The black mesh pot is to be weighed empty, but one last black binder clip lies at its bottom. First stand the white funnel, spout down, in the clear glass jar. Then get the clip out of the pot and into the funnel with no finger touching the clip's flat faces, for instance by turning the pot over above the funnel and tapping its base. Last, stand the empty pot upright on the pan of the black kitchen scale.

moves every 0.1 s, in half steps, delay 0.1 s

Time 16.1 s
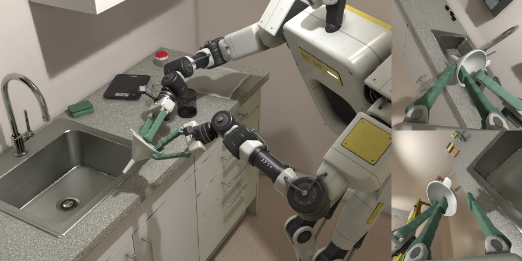C533 R444755622459537417442559555050e510738754 L455754603409542502480451585002e568745533

R497502495500500500460
R498502498500500500460
R500500500500500500469
hold
hold
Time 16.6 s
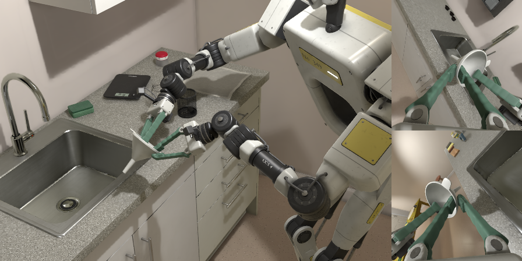C533 R444755621459537417441559555004e509739753 L455754603409542502480451585002e568745533

hold
hold
L498500500500498500515
hold
hold
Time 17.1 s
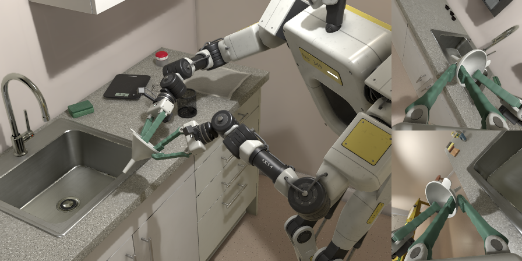C533 R444755621459537417441559555002e509739753 L455754603409542502479451585009e568746533

hold
hold
hold
L510496500500500500518
R500502500 L529488498500502500500
R500506518 L544482497
